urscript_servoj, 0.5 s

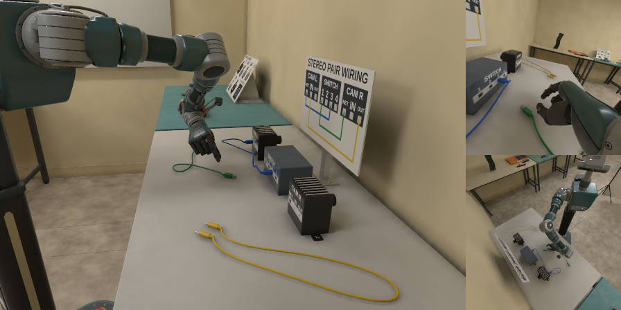R joints 83 17 -126 79 -88 112 33, 462 -203 61, 8 -53 -85, -77 -57 29, 0, tips 25 54 119, 22 86 126, 5 40 64, -10 38 59, -21 38 54. Torso joints 737. Base. Camera -256 -862 463, 72 59 -37, 64 -77 0
servoj([1.4553, 0.2933, -2.1930, 1.3822, -1.5366, 1.9525, 0.5736])
rq_move(255)
set_thumb([0.025, 0.054, 0.119])
set_index([0.022, 0.086, 0.126])
set_middle([0.005, 0.040, 0.064])
set_ring([-0.010, 0.038, 0.059])
set_little([-0.021, 0.038, 0.054])
set_torso([0.737])
set_base([0.000, 0.000, 0.0000])

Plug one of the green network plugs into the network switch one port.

servoj([1.4218, 0.2848, -2.1459, 1.2162, -1.4365, 1.9869, 0.5958])
set_middle([0.005, 0.040, 0.065])
set_ring([-0.010, 0.037, 0.059])
set_little([-0.020, 0.037, 0.055])
set_base([0.000, 0.000, -0.0002])
